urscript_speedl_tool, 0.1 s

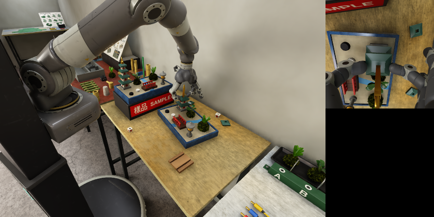R 119 474 806, 0 100 1, 89 -1 45, 41, tips 0 -36 159, 30 96 176, 0 29 160, -30 100 175. Base. Camera 581, 0 56 83, 100 0 0

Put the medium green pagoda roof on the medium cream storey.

speedl(in_tool([-0.001, -0.003, -0.005, 0.00, 0.00, 0.00]), a=5)
rq_move(182)
set_thumb([0.000, -0.015, 0.020])
set_index([0.000, 0.000, 0.000])
set_middle([0.000, 0.020, 0.005])
set_ring([0.000, 0.000, 0.000])
set_base([0.000, 0.000, 0.00])
